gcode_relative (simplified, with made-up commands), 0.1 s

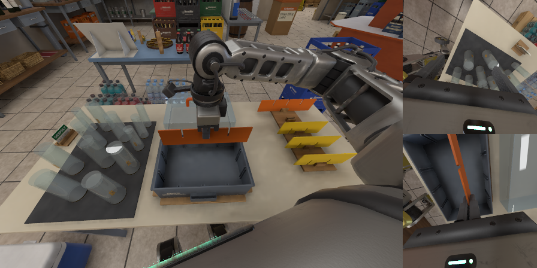R 346 -117 163, 0 -1 -100, 96 -28 0, 2. L 355 378 257, 0 0 -100, 100 0 0, 110. Base. Head -19 50. Camera 113 -24 463, 60 -21 -77, -32 -95 0

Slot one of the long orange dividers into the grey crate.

T1 G91 G1 X-0.6 Y2.8 Z-0.7 A0.0 B0.0 C0.0 S0.0
